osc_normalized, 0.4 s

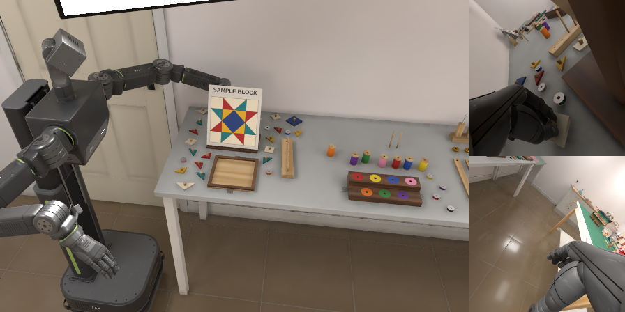R 356 -521 220, 0 0 -100, 98 -21 0, 81, tips 13 -10 103, 18 89 104, 3 90 105, -11 90 102, -24 88 86. L 627 486 37, 0 0 -100, -100 -1 0, 4, tips 13 -30 105, 20 -47 106, 6 -47 106, -8 -34 51, -17 -33 46. Base. Camera 845 -1132 1200, -12 75 -65, 99 15 -1

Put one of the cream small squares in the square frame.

[-0.002, 0.001, 0.001, 0.000, 0.000, 0.000, -1.00, 0.000, 0.000, 0.000, 0.000, 0.000, 0.000, 0.000, 0.000, 0.000, 0.000, 0.000, 0.000, 0.000, 0.000, 0.000, -0.369, 0.005, 0.214, 0.006, -0.003, -0.183, 1.00, 0.000, 0.000, 0.000, 0.000, 0.000, 0.000, 0.000, 0.000, 0.000, 0.001, -0.006, -0.010, 0.000, 0.000, 0.000, 0.000, 0.000, 0.000]
